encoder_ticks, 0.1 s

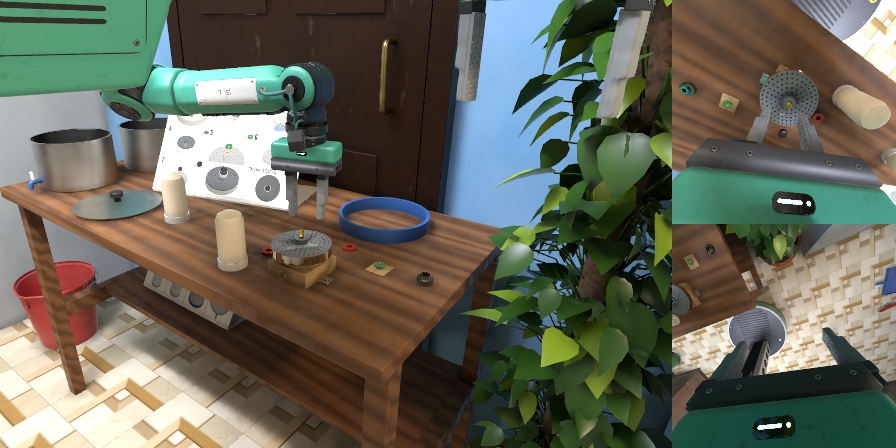R joints -21 128 9 142 -79 53 -121, 356 -321 1118, 1 -1 -100, 0 -100 1, 110. L joints 42 28 -71 109 -131 97 101, 450 77 873, -1 1 -100, -49 87 1, 41. Torso joints 761. Camera -37 -487 1167, 65 65 -39, 71 -70 1
1806,3505,2154,3664,1148,2655,672,110,2525,2367,1239,3289,554,3146,3192,41,761

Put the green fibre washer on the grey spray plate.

1805,3504,2154,3663,1148,2655,671,110,2555,2301,1241,3192,561,3140,3165,41,761
